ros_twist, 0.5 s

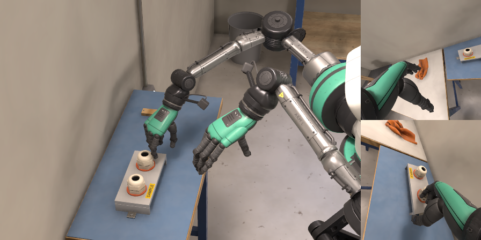R 533 -375 75, 0 1 -100, 89 46 1, 37, tips 15 8 124, 15 77 125, 6 44 74, -10 40 66, -21 39 59. L 484 0 346, 0 0 -100, -100 0 0, 96, tips 15 12 123, 21 -106 124, 4 -106 125, -13 -107 122, -28 -104 102. Camera 845 957 1243, -21 -76 -61, -96 29 -3

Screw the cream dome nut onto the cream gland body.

right_twist: {linear: {x: 0.105, y: 0.006, z: -0.001}, angular: {x: 0.00, y: 0.00, z: 0.00}}
right_gripper: {position: 0.043}
right_thumb: {thumb_x: 0.000, thumb_y: 0.000, thumb_z: 0.000}
right_index: {index_x: 0.003, index_y: 0.012, index_z: 0.000}
right_middle: {middle_x: 0.000, middle_y: 0.000, middle_z: 0.000}
right_ring: {ring_x: 0.000, ring_y: 0.000, ring_z: 0.000}
right_little: {little_x: 0.000, little_y: 0.000, little_z: 0.000}
left_twist: {linear: {x: 0.003, y: 0.001, z: 0.000}, angular: {x: 0.00, y: 0.00, z: 0.01}}
left_gripper: {position: 0.096}
left_thumb: {thumb_x: 0.000, thumb_y: 0.000, thumb_z: 0.000}
left_index: {index_x: 0.000, index_y: 0.000, index_z: 0.000}
left_middle: {middle_x: 0.000, middle_y: 0.000, middle_z: 0.000}
left_ring: {ring_x: 0.000, ring_y: 0.000, ring_z: 0.000}
left_little: {little_x: 0.000, little_y: 0.000, little_z: 0.000}
